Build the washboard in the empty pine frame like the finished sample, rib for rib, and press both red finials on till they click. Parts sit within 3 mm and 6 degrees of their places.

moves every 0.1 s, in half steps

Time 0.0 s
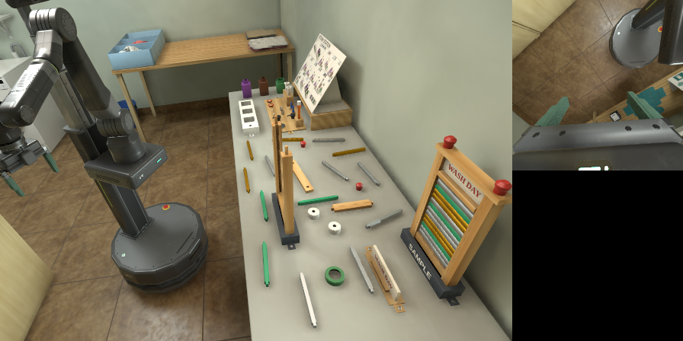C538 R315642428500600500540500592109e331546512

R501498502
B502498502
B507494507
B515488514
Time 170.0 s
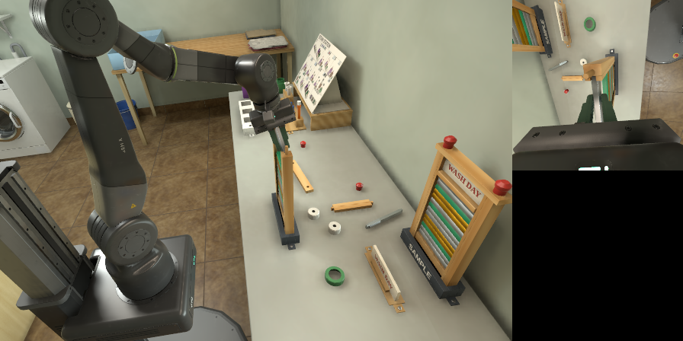C538 R508625425524597503404524489014e426523378

R500568500
R499568498
R497558500
R499542498
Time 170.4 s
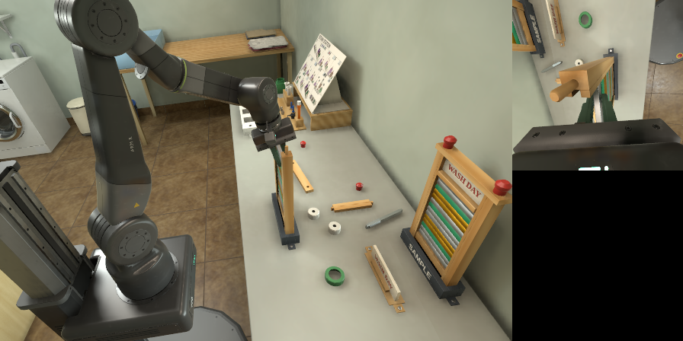C538 R508638426524597503404524489014e432525383

R499528498500500500514
R499514498
hold
hold
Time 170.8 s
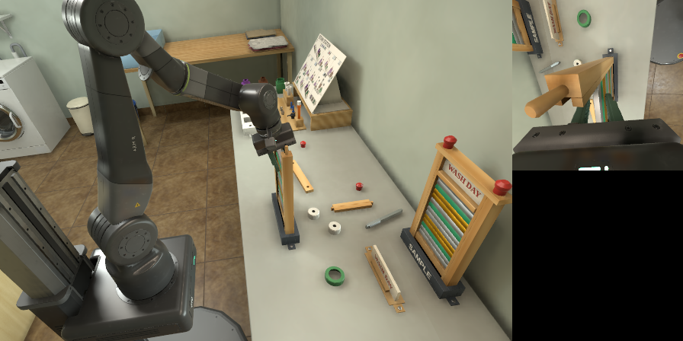C538 R508641426524597503404524489028e434526385

hold
hold
R499472498
R499444498
R499412498
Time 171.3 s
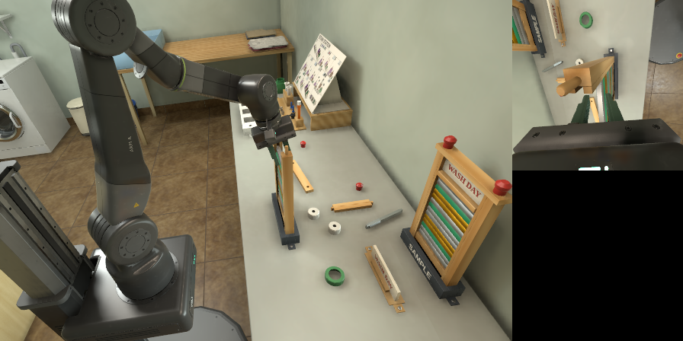C538 R508634426524597503404524489028e431525383

R500394497
R499384498
R499386498
R499402498
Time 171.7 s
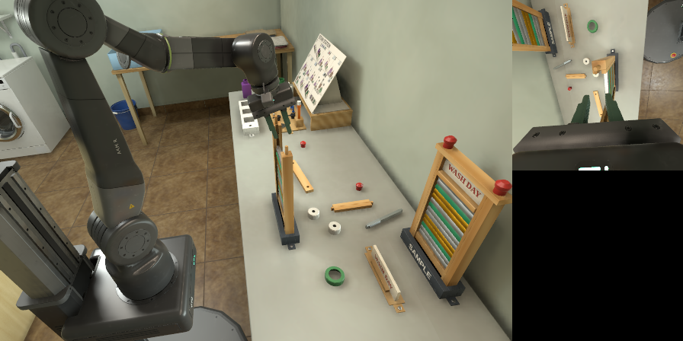C538 R508609426524597503404524489028e423522374

R500426497
R500462497
R500488500
hold
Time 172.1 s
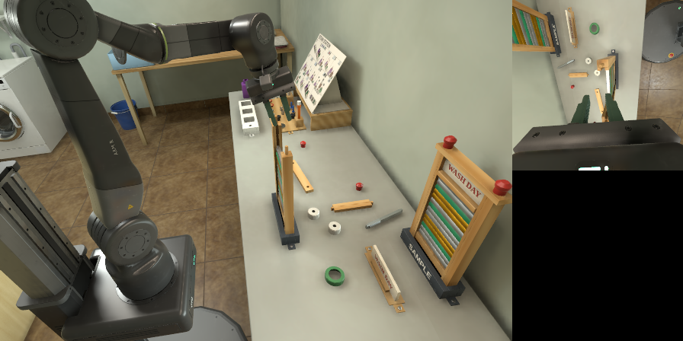C538 R508602426524597503404524489028e421522372

hold
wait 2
B500504500
B500516500
B500531500
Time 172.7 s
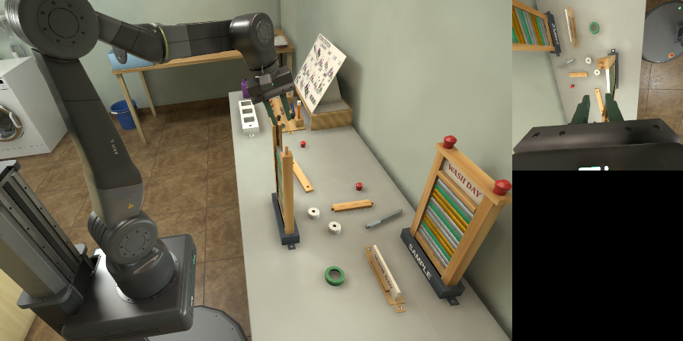C538 R507602427524597504404524489028e421522375

R498500507 B499545500
B499554500
B500557499
B500552499
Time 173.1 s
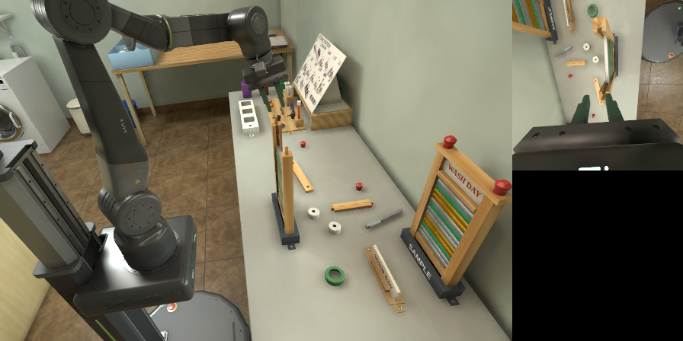C538 R504602449524597503404524489028e418522396

B500542500
B499528500
hold
hold
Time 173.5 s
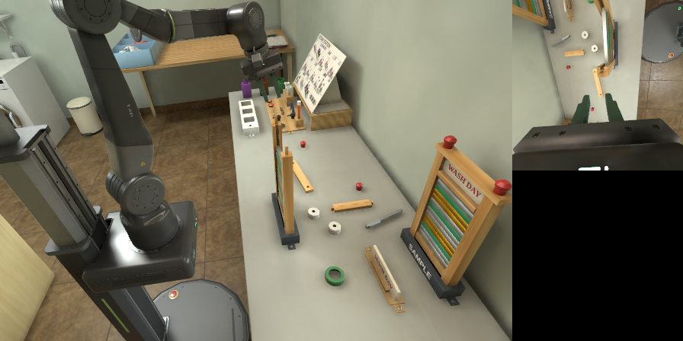C538 R503603463524597503404524489028e416522409

hold
hold
hold
hold
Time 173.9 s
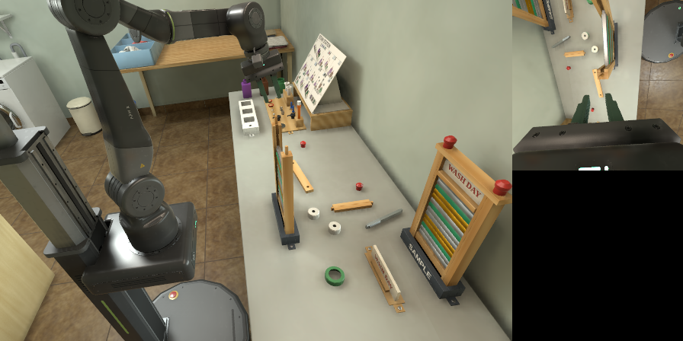C538 R503602461524597503404524489028e416522408

hold
hold
R520502490
R544508480
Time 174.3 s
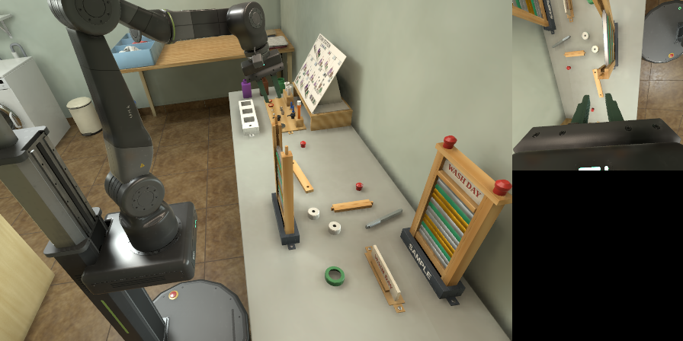C538 R504603461524597503404524489028e417522409

R571526469500506500500
R589544462501516502500
R601558457500528503500
R601564454500538503500
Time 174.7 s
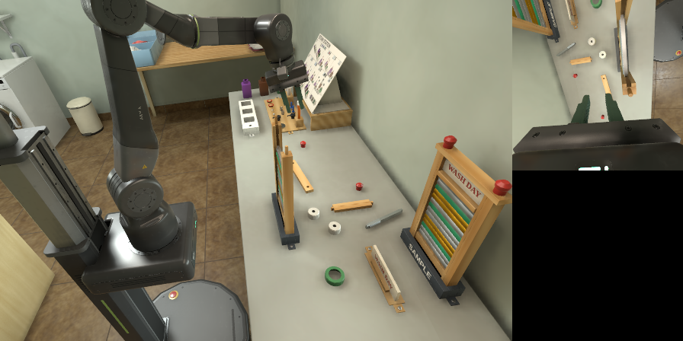C538 R522611454523597501403523500028e430525415

R598572457500548503500
R595578459500552503500
R592584462498556501500
R589588462498558501500
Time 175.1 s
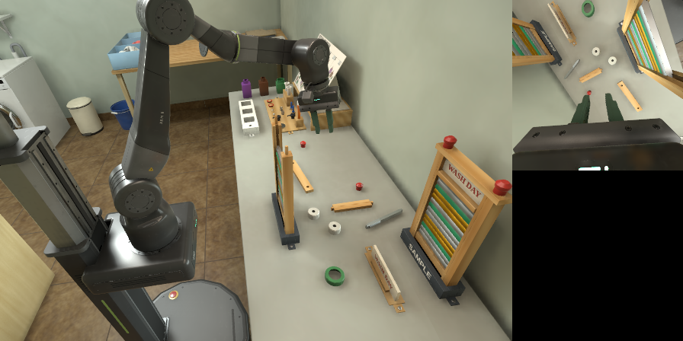C538 R543628445519598493409520535028e451534423

R586590464499558498500
R582592465497556497500
R579594468496556495500
R579594468496554495500
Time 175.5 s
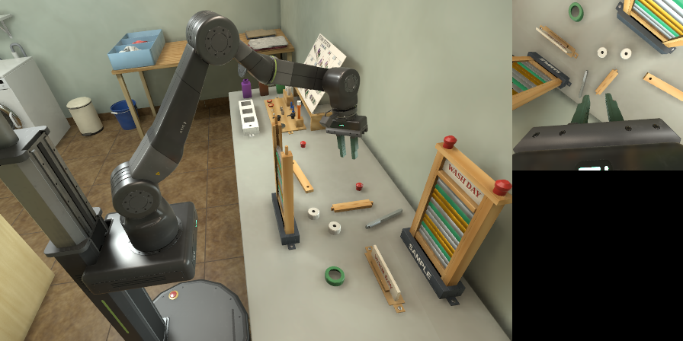C538 R561648438514598484431521569028e472549428

R579596468496548495500
R574598469498542494500
R563596474498532494500
R550586478497518497500
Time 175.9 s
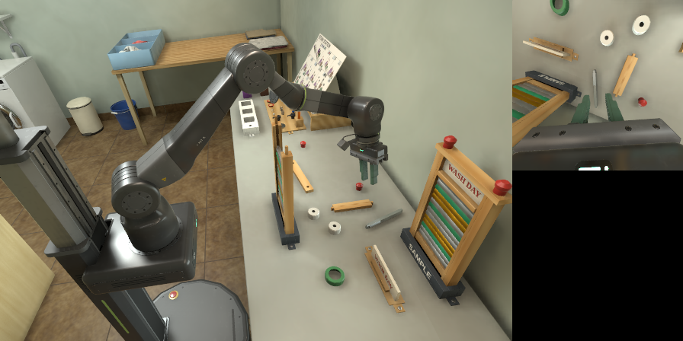C538 R577669431511597477457525587028e490569430

R531566484499508498500
R515546490
R503522495
hold
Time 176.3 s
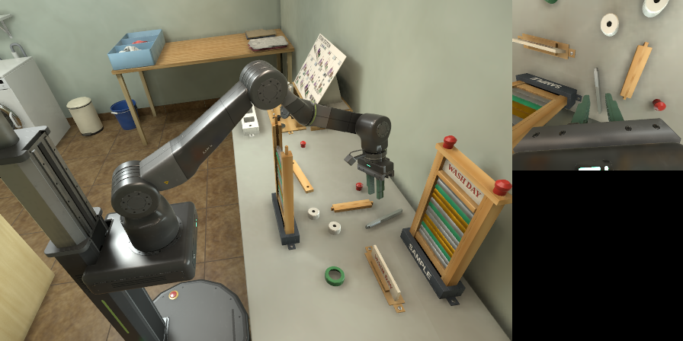C538 R582680429510597476460526588028e496578431

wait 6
R497498500
hold
hold
hold
R502520493
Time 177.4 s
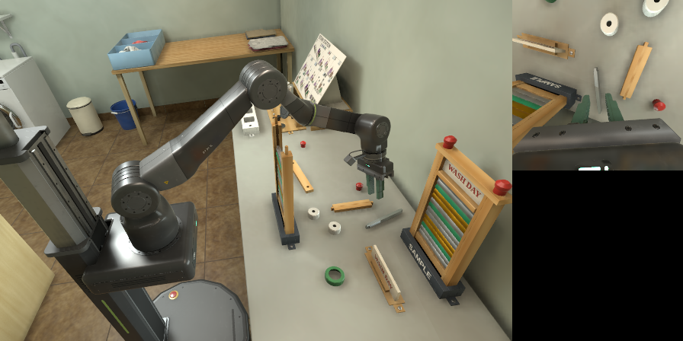C538 R581680429510597476460526588028e496578431

R507546486
R510572481
R511582479
R508578482
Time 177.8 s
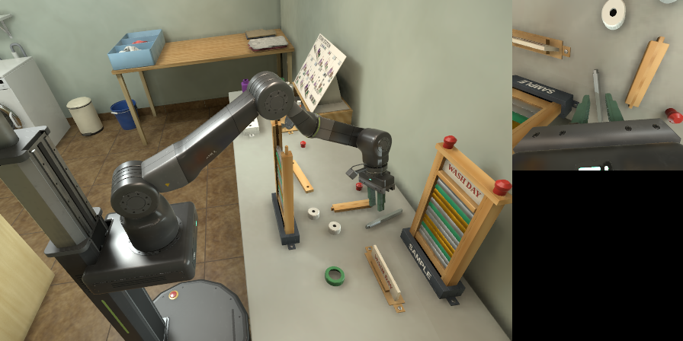C538 R584694426510597476460526588028e501587430

R507564483
R504544486
R502530490
R499514496
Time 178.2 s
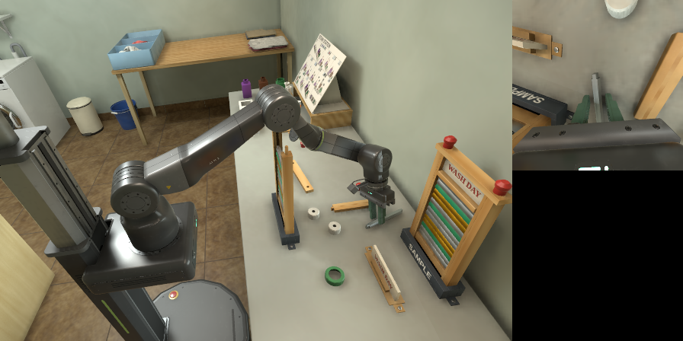C538 R585704423510597476460526588028e504594429

hold
hold
R499498498500500500472
hold
hold
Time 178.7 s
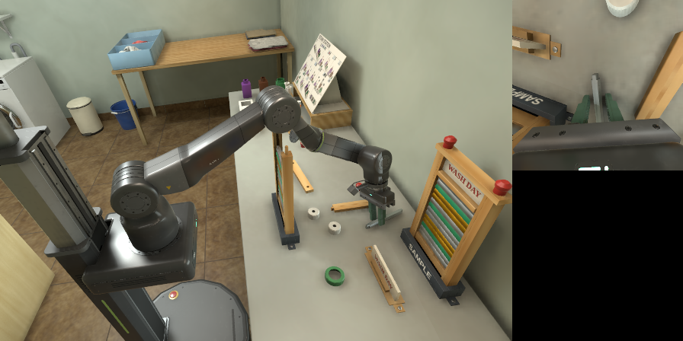C538 R585705423510597476460526588028e504595429

hold
hold
hold
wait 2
R497474500
